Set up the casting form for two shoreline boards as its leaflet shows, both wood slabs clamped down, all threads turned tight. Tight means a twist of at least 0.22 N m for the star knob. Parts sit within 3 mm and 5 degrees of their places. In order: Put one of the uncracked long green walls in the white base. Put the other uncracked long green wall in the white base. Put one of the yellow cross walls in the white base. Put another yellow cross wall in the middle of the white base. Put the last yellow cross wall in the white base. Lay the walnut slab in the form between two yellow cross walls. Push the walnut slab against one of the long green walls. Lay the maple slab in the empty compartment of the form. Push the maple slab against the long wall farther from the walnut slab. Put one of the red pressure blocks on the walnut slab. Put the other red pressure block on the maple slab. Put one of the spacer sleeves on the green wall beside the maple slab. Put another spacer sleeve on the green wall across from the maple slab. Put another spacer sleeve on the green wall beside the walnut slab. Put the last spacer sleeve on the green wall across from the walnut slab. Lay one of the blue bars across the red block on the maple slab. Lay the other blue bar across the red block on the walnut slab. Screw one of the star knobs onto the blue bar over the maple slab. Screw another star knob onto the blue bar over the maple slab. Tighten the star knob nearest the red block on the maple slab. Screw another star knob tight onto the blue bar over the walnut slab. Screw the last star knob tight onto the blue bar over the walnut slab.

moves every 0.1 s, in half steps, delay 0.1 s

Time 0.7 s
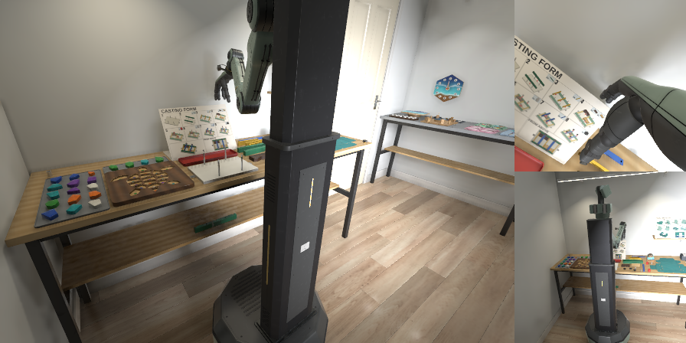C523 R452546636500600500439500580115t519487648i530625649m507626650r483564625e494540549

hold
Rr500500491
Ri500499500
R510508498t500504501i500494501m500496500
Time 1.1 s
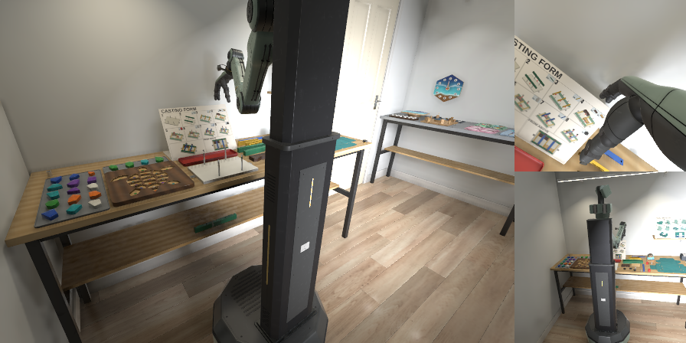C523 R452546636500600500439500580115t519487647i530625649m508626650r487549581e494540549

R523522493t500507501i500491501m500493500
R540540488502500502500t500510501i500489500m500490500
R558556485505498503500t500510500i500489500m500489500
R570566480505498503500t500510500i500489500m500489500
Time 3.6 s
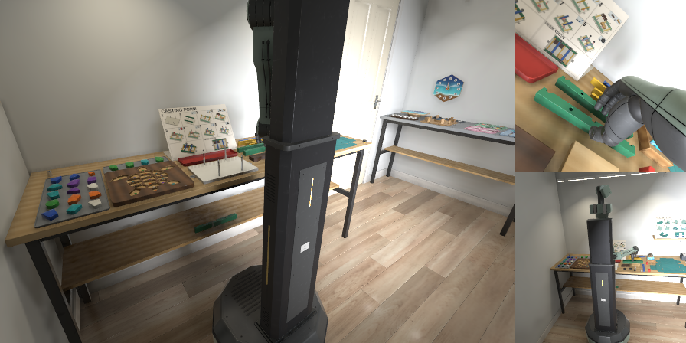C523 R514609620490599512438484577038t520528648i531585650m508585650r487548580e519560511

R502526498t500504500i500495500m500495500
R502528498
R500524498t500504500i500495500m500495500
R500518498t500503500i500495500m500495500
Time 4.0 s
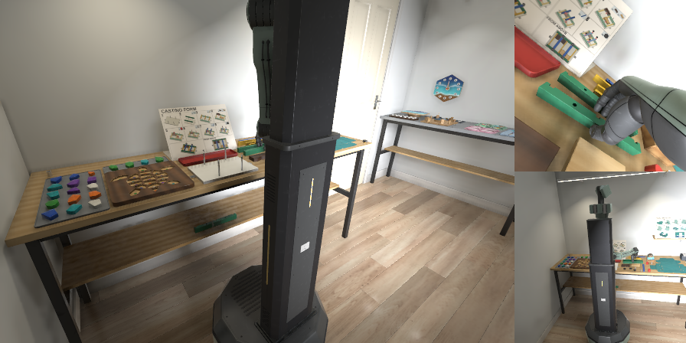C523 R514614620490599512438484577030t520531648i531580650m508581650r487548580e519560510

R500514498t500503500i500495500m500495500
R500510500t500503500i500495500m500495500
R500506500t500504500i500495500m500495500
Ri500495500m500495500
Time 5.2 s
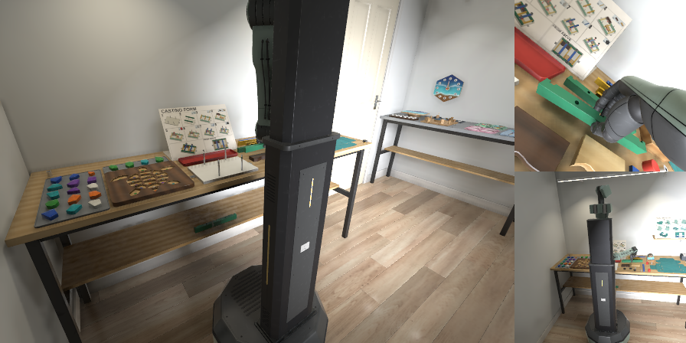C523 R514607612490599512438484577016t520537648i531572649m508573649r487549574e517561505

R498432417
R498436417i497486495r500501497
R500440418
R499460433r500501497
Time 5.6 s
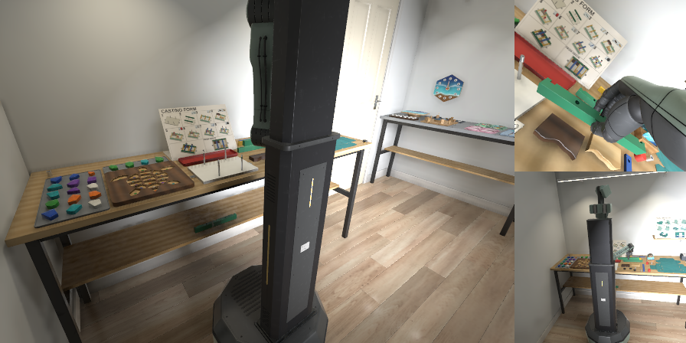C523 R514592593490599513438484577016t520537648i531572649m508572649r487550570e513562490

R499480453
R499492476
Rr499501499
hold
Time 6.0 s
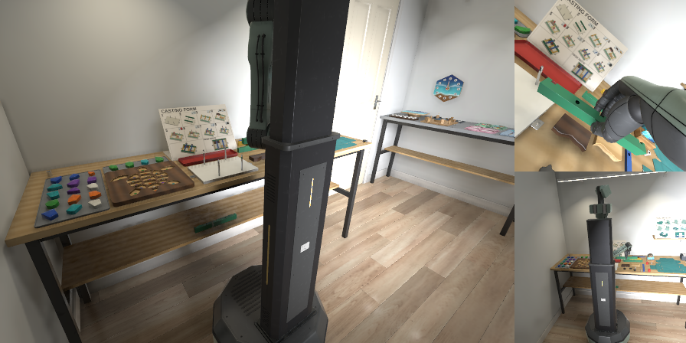C523 R514588585490599513438484577016t520537648i530572649m508572649r487551568e510562482

hold
hold
B500500497
B500500493
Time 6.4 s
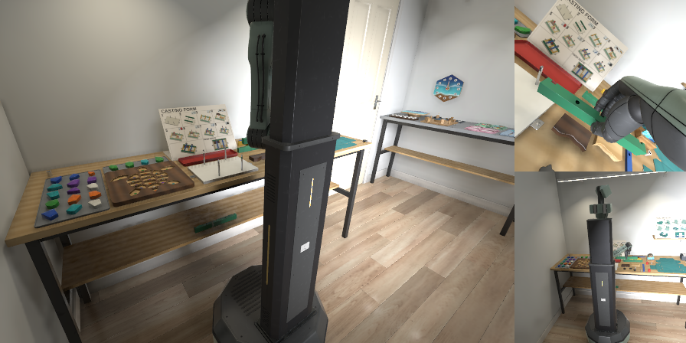C523 R514588585490599512438484577016t520537648i530572649m508572649r486551567e510562482

B500500488
B500500483
B500500478
B500500473
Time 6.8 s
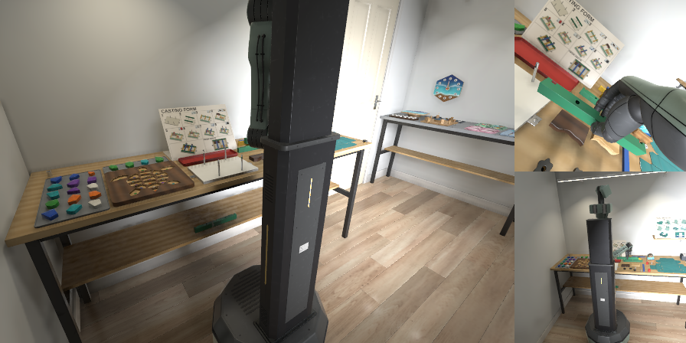C523 R518588585490599513441484579016t520537648i530572649m508572649r486551567e510562483

B500500469
B500500465
R502500500 B500500461
B500500456
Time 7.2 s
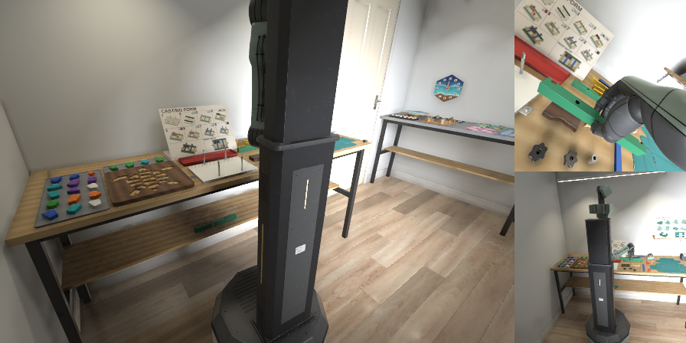C523 R532588585492599514451484586016t520537648i530572649m508572649r486551567e511562485

B500500452
B500500449
B500500446
B500500444
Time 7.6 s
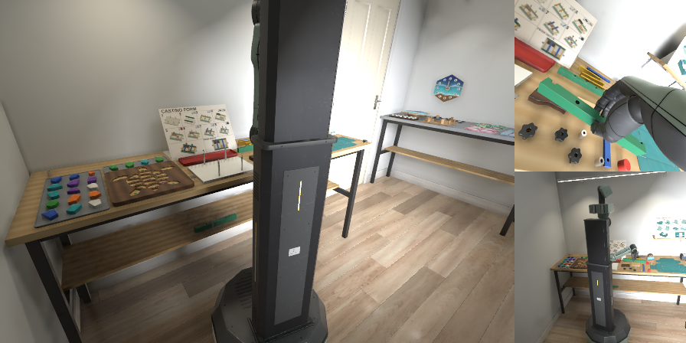C523 R547588583494599515463484591016t520537648i530572649m508572649r486551567e513562486

B500500441
B500500438
B500500436
B500500434
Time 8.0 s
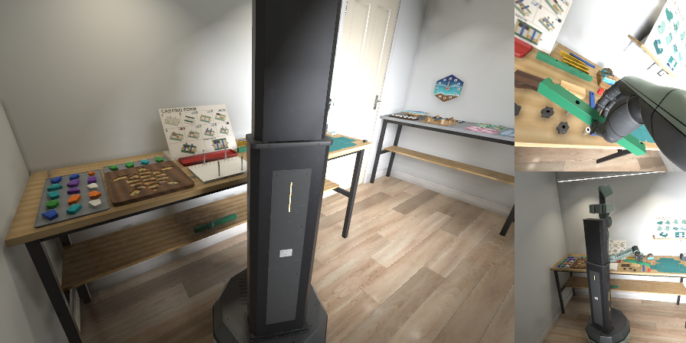C523 R570588576497599516483484597016t520537648i530572649m508572649r486551567e516562489

R500498500500500498500 B500500433
B500500432
B500500432
B500500431
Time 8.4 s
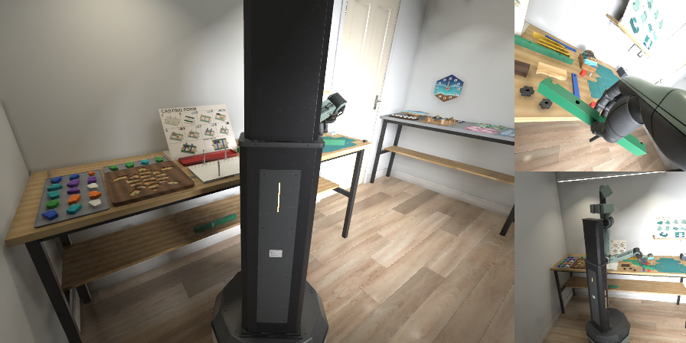C523 R588588565501599515501485599016t520537648i530572649m508572649r486551567e519562490

B500500431
B500500431
B500500432
B500500433
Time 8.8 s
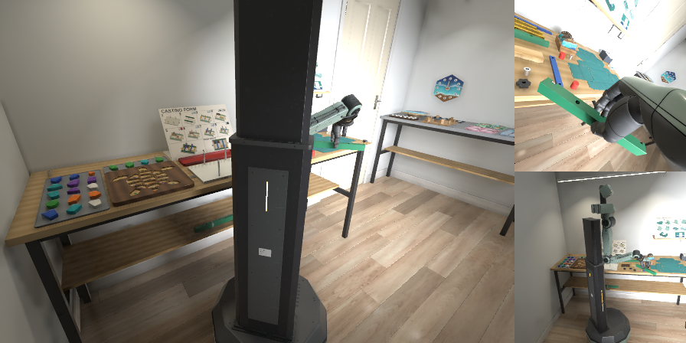C523 R607588550504599515522484596016t520537648i530572649m508572649r486551567e523562490

B500500435
B500500437
B500500439
B500500441
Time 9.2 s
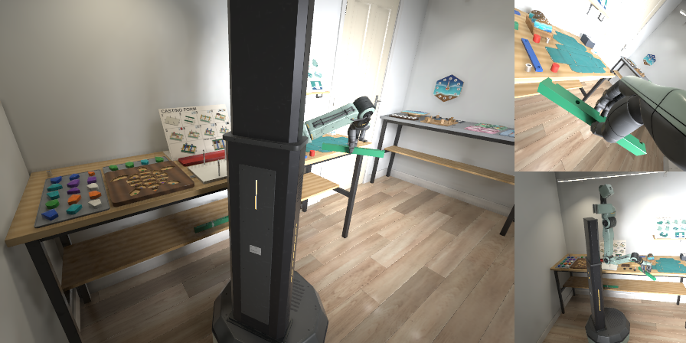C523 R621588531507599514541484590016t520537648i530572649m508572649r486551567e526562490

B500500444
B500500447
B500500450
B500500453
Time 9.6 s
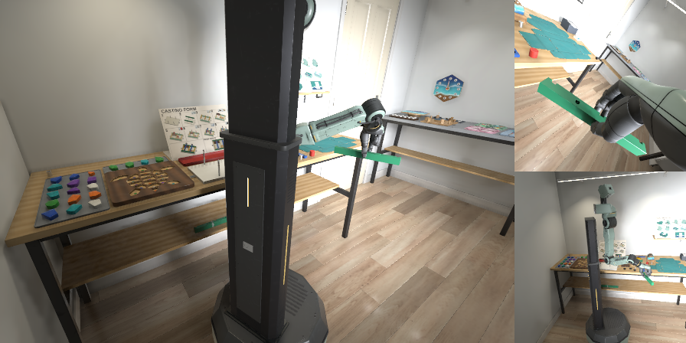C523 R629588514509599513556484581016t520537648i530572649m508572649r486551567e529562490

B500500457
B500500462
B500500466
B500500470
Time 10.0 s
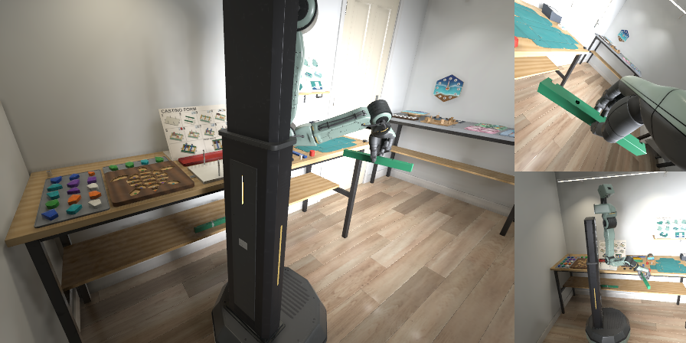C523 R634588499511599511567484573016t520537648i530572649m508572649r486551567e532562489

B500500474
B500500479
B500500484
R498500502 B500500489
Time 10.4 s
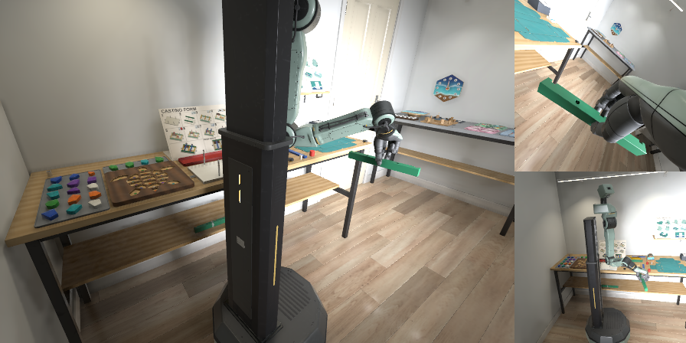C523 R635588492512599510571484568016t520537648i530572649m508572649r486551567e533562488

B500500494
B501500498
B505500499
B511500499
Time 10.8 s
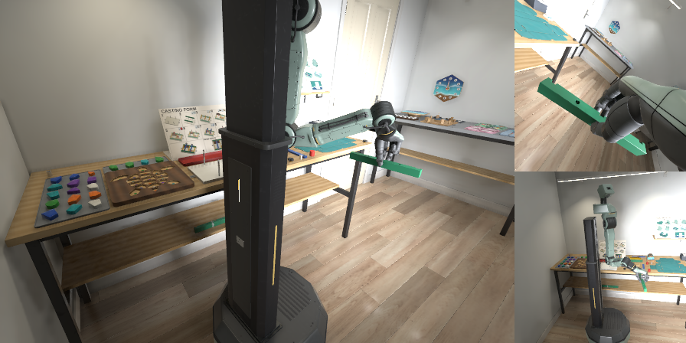C523 R636588490512599510573484567016t520537648i530572649m508572649r486551567e533562488

B518500498
R505500503 B525500497
B531500496
B536500495
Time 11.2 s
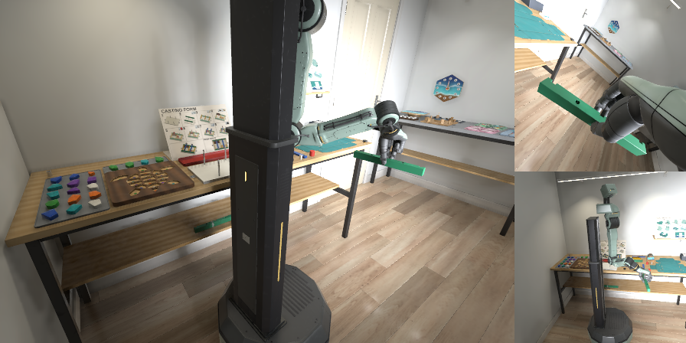C523 R644588497512599510573484566016t520537648i530572649m508572649r486551567e542562495

B541500494
B546500493
B550500493
Rt502529489 B554499492
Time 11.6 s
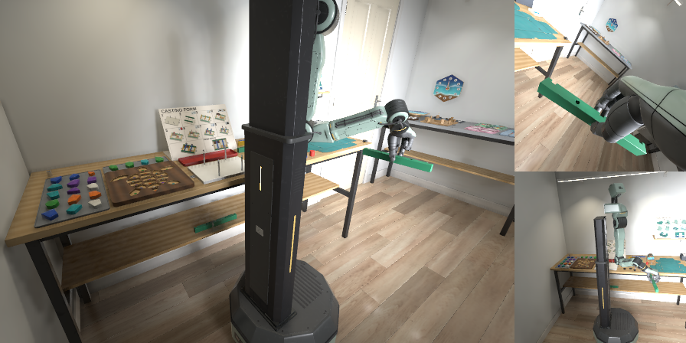C523 R658588506512599510574484565016t520537648i530572649m508572649r486551567e553562504

B557499492
B560500493
B561500493
B563499491
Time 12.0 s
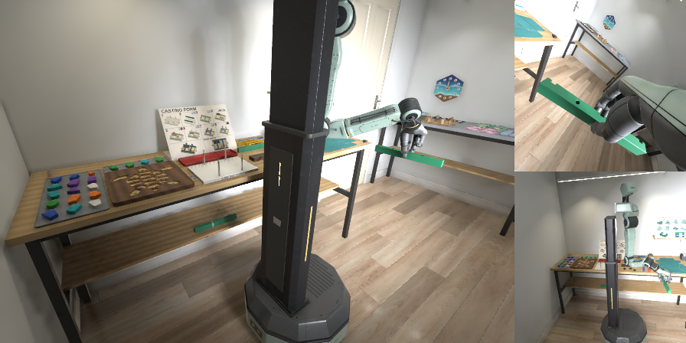C523 R679588520512599510576484564016t519537648i530572649m508572649r486551567e573562520

B563499491
B562499493
B561500493
B560500493
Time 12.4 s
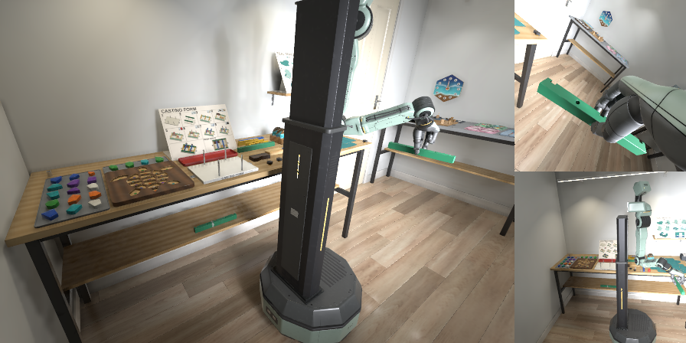C523 R702588533512599509578485561016t519537648i530572649m508572649r486551567e596562537

B557499491
B554499491
B550500495
B546500496
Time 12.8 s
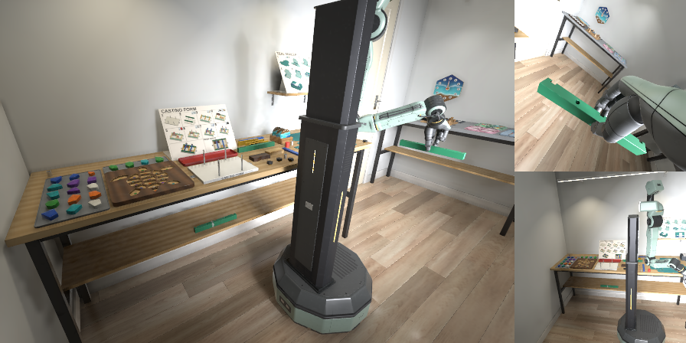C523 R722588545513599509579485559016t519537648i530572649m508572649r486551567e617562552

B541500494
B535500494
B530500496
B524500497
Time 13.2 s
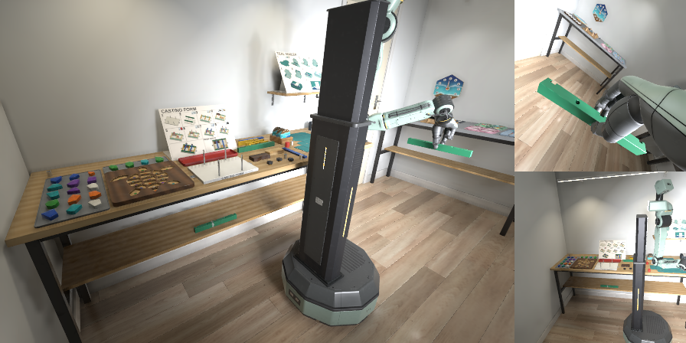C523 R737589554513599509580485558016t519537648i530572649m508572649r486551567e633562562

B518500497
B511500498
hold
B501500502
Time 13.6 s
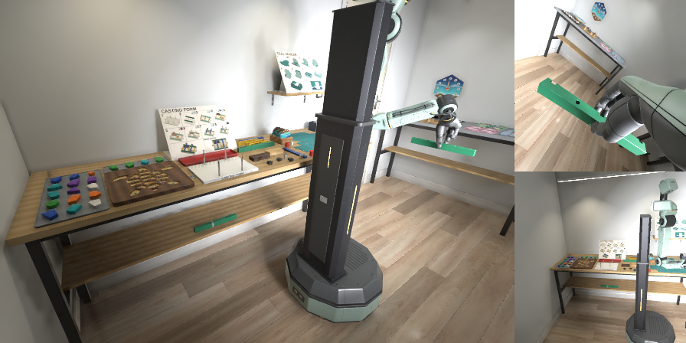C523 R743589557513599508580485558016t519537648i530572649m508572649r486551567e640562567

B500500506
B501500512
B501500517
B502500521
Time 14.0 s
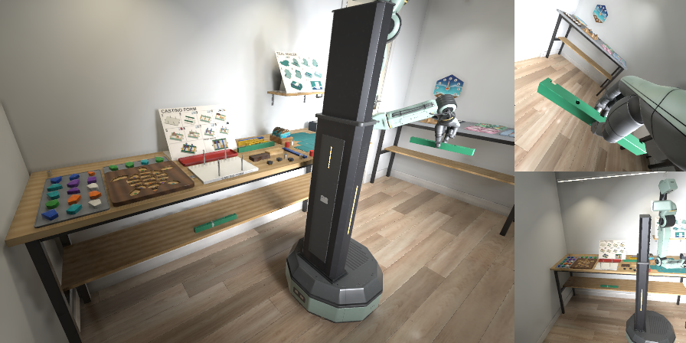C523 R742588559513599509579484560016t519537648i530572649m508572649r486551567e640562567

B502500525
R498498500 B502500530
B502500534
B503500538
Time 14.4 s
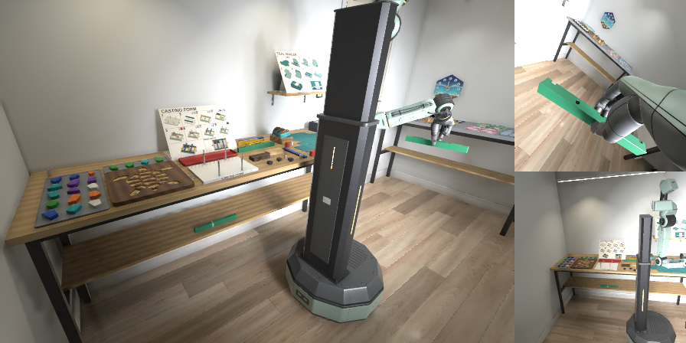C523 R742588570512599510574484566016t519537648i530572649m508572649r486551567e640562569

B504500542
B504500546
B504500549
B504500553
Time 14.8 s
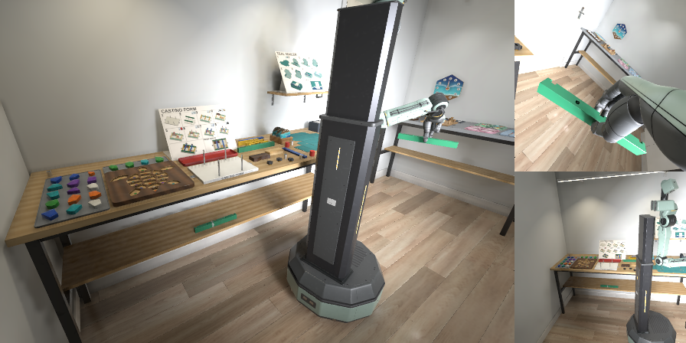C523 R740588588510599512562485577016t519537648i530572649m508572649r486551567e638562571

R498498500 B504500556
B505500558
B505500561
B505500563
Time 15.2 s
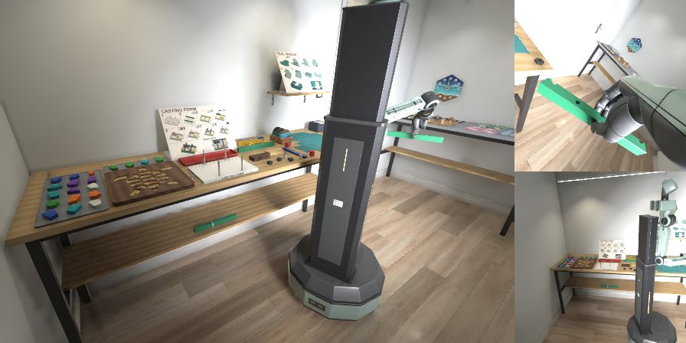C523 R734588606508599513550484585016t519537648i530572649m508572649r486551567e637562573

B505500565
B505500566
B505500567
B506500568
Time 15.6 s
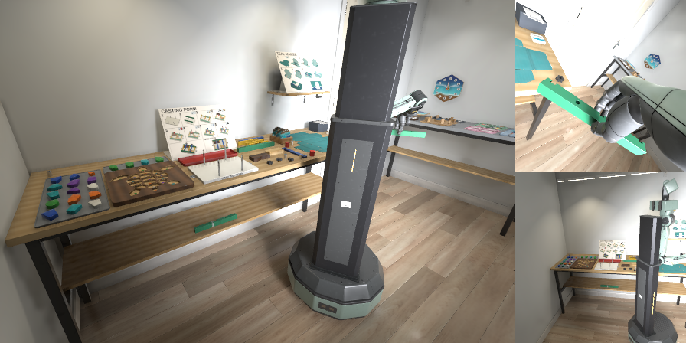C523 R723588627505599514531485594016t519537648i530572649m508572649r486551567e634562576

B506500570
B506500570
B506500569
B505500569
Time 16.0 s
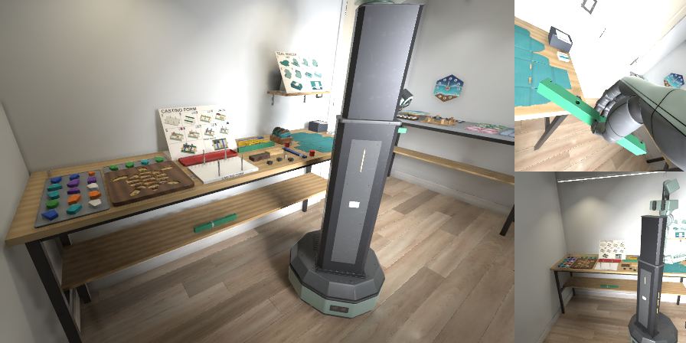C523 R707588647502599515511485598016t519537648i530572649m508572649r486551567e631562578

B505500568
B505500567
B506500565
B506500564
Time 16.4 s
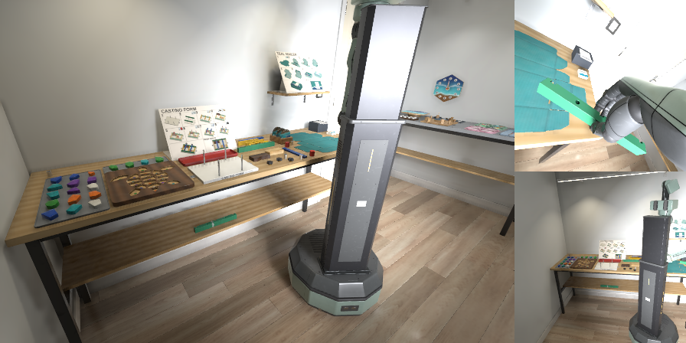C523 R687588663499599515490485598016t519537648i530572649m508572649r486551567e628562579

B505500562
B504500560
B505500556
B505500553
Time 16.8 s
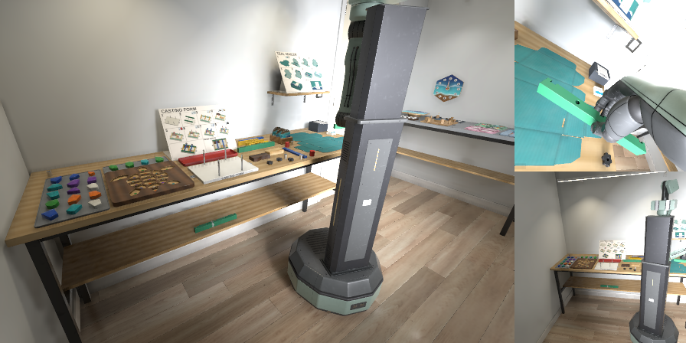C523 R664588674496599515469485594016t519537648i530572649m508572649r486551567e624562580

B504500550
B504500547
B504500543
B503500540
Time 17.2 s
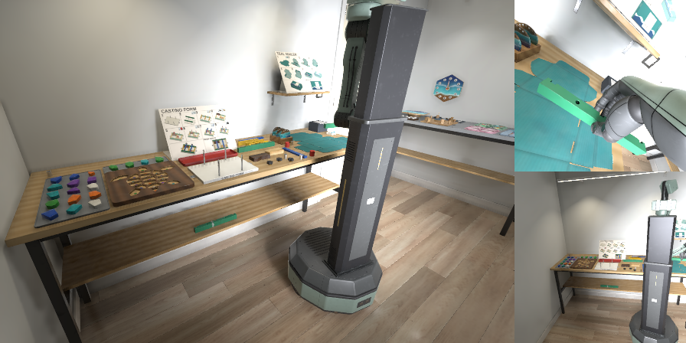C523 R649588679494599514457485589016t519537648i530572649m508572649r486551567e622562580

B503500535
B503500530
B502500527
B501500522
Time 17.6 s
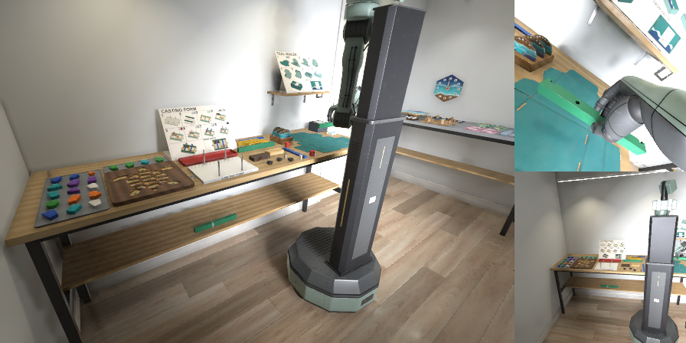C523 R637588681492599513448485584016t519537648i530572649m508572649r486551567e620562579

R502498500 B502500517
B502500512
B501500508
hold
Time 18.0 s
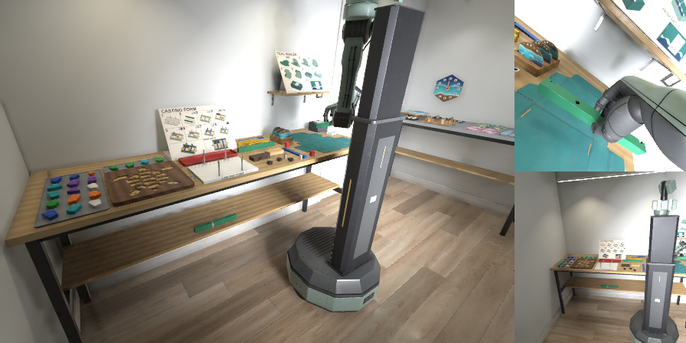C523 R631588681492599513444485581016t519537648i530572649m508572649r486551567e619562579

hold
hold
R490480500 B500500500
R474466503496500499500
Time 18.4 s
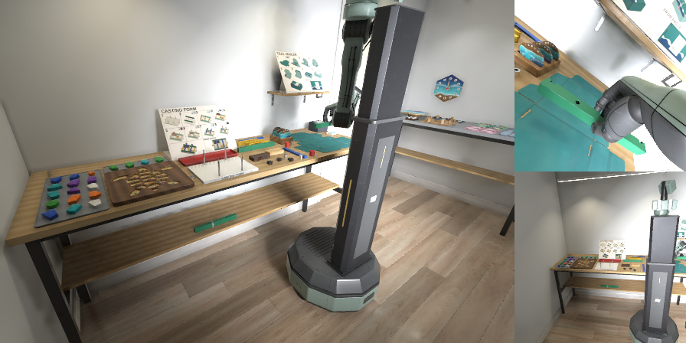C523 R630588681492599513444485581016t519537648i530572649m508572649r486551567e619562579

R446474506491500496500
R420490509489500494500
R408498510489500494500
R408502508489500496500
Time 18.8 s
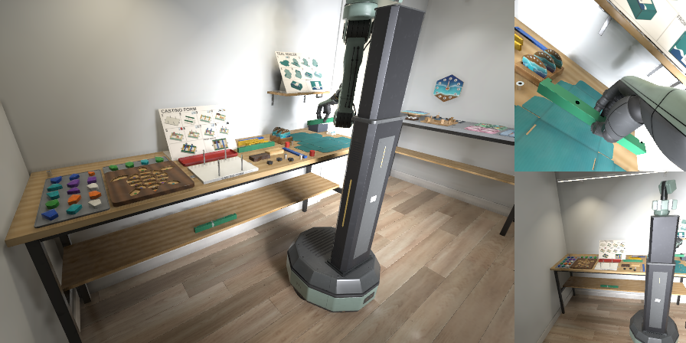C523 R617584682495600506443493582016t519537648i530572649m508573649r486551567e620562580

R407506504489500496500
R405508496489500496500
R402506487489498498500
R399506475491498498500
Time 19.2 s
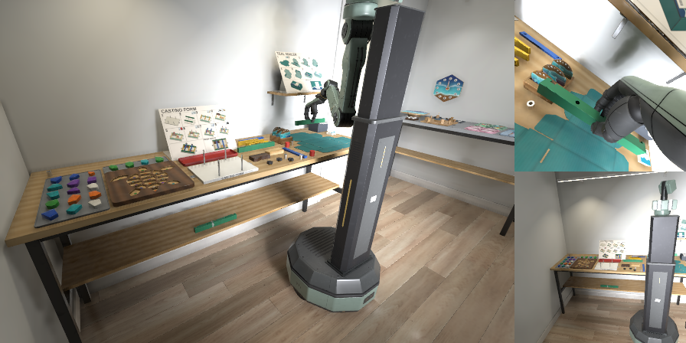C523 R593585681500600496443503582016t519537648i530572649m508573649r486551567e622562584

R399506465493500497500
R405504451494500499500
R411504442496500501500
R420504434
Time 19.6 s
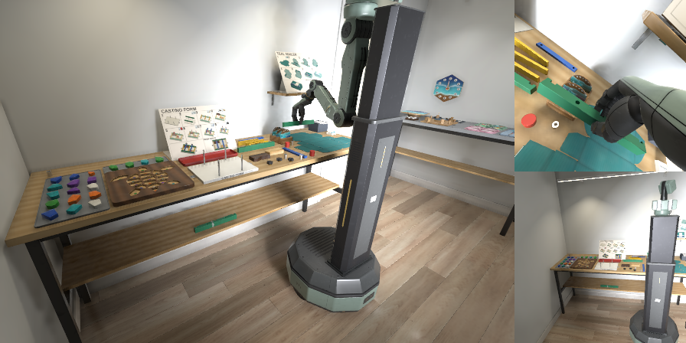C523 R574586673502600491443508582016t519537648i530572649m508573649r486551567e623562583

R427502427
R436502421
R443502419500500502500
R448500421503500504500
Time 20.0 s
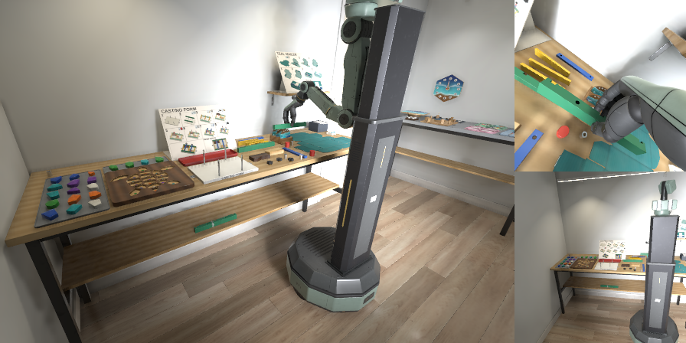C523 R558587656502600492443508582016t519537648i530572649m508573649r486551567e627562578

R450500422
R452500424501498504500
R453500426500498502500
R453500428502500502500
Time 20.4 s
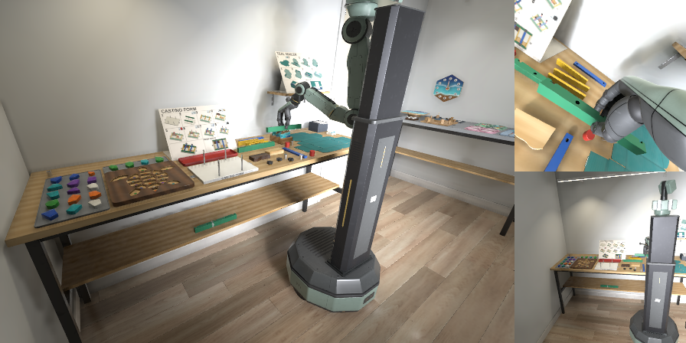C523 R547587639501600494443505582016t519537648i530572649m508573649r486551567e634561577

R453502428
R455502427500500502500
R453500426500500502500
R450500422502498502500
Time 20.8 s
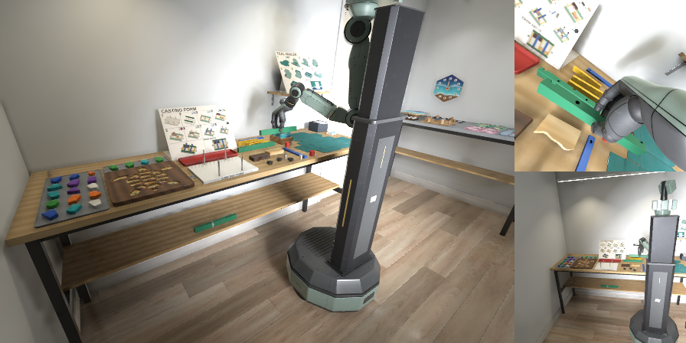C523 R537588622500600497443503582016t519537648i530572649m508573649r486551567e636561581

R450500420502498502500
R445500415500500502500
R442500410500500502500
R441500408502500502500
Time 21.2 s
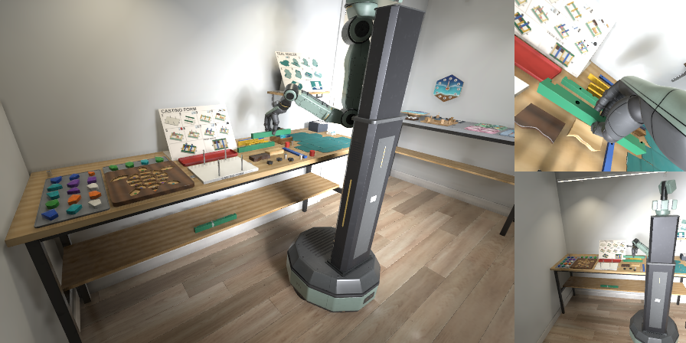C523 R525588604499600499443500582016t519537648i530572649m508573649r486551567e628562585

R442500410502500502500
R442500410502500502500
R444500409502498502500
R444500409500498502500
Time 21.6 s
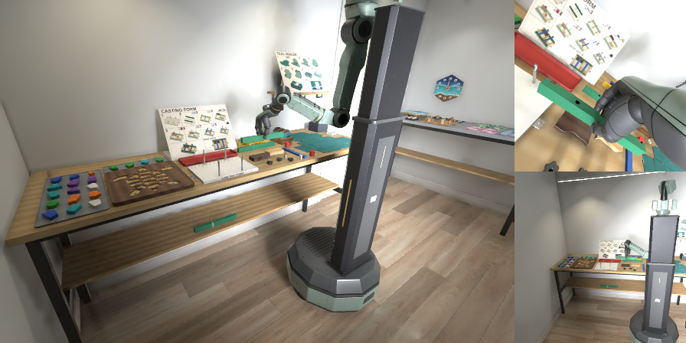C523 R512588583497600503443496582016t519537648i530572649m508573649r486551567e613562583

R442500410500500502500
R442500410502500502500
R443500407502498502500
R443500407502500502500
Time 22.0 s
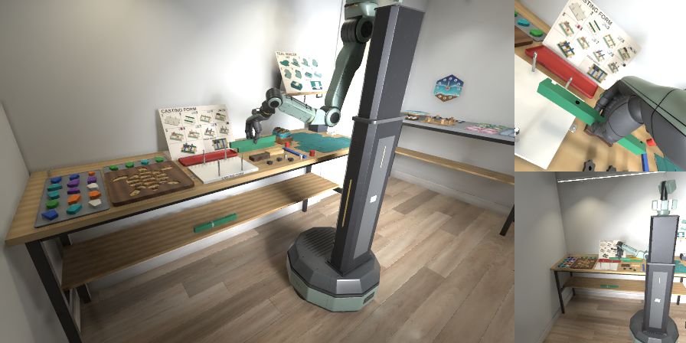C523 R498589563496600505443494582016t519537648i530572649m508573649r486551567e598559574

R444498409502500502500
R442498410503500504500
R442500410
R446500413500498502500
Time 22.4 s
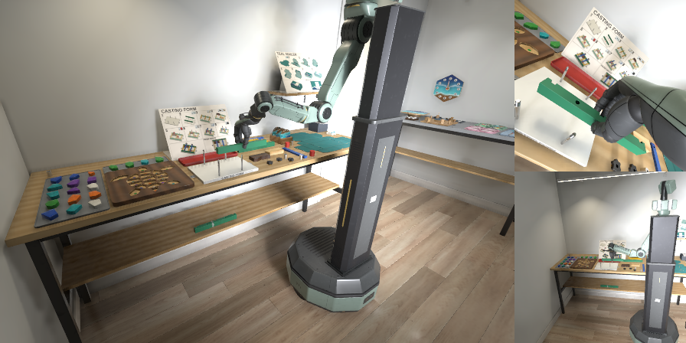C523 R485589542495600508444490582016t519537648i530572649m508573649r486551567e583551561

R450500420502498502500
R461502438
R474506458
R486506480498500502500
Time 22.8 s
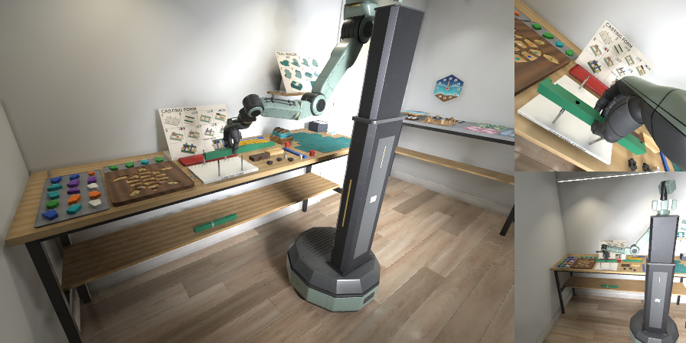C523 R475591525495599510443489582016t519537648i530572649m508573649r486551567e569539547

R495502493t504529489i498487496
R500500498
hold
hold
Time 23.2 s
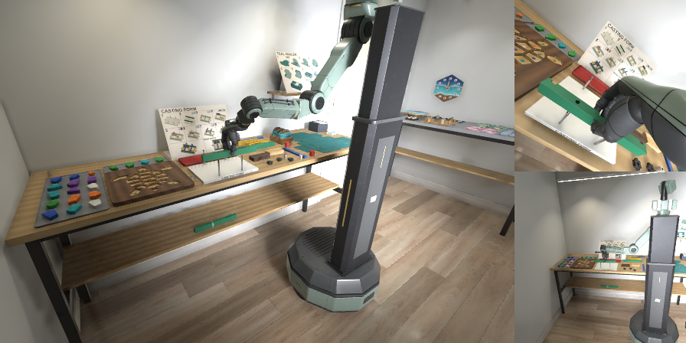C523 R474591524494599510444488582016t520537648i530573650m508573649r486551567e568538546

R500498500
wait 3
R498502502500498502500
R498506502500496502500
R500512502500496502500
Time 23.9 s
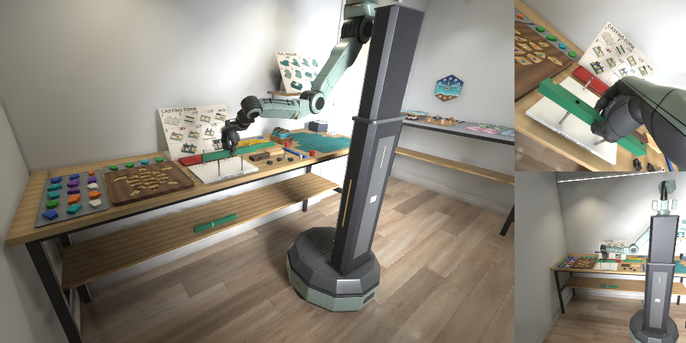C523 R474591524493599510443488581016t520537648i530573650m508573649r486551567e569538547

R500518502
R502534502
R500546500
R500532500
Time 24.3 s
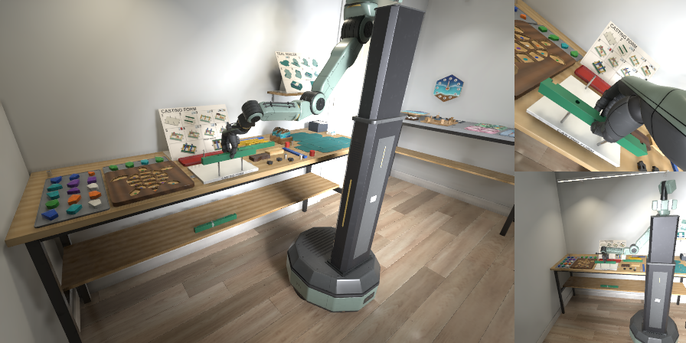C523 R474598524492599510442487580016t520537648i530573650m508573649r486551567e569539547

R500508500
hold
hold
hold
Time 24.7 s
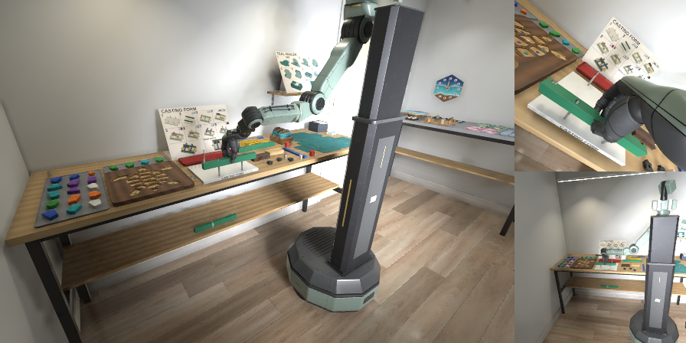C523 R474600524492599510442487580016t520537648i530573650m508573649r486551567e569539547

R500530500
R500558500
R500556502t502529489i498486495
R500538500
